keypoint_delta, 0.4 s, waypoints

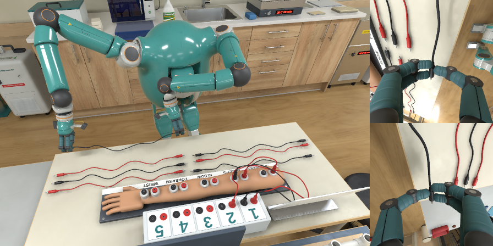R -510 718 643, -12 96 -24, 15 -22 -96, 4, tips 0 -12 130, 12 8 130, -12 11 131. L -36 715 729, 21 95 -23, -23 28 93, 4, tips 0 13 130, 12 -7 131, -12 -10 131. Base. Camera 780, -1 67 74, 100 1 0

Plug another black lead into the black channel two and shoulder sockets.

R533414471553501499549503507t500514491i500489494m500486492 L546409494474492455480490468t500488493i500509495m500511494 B500500500
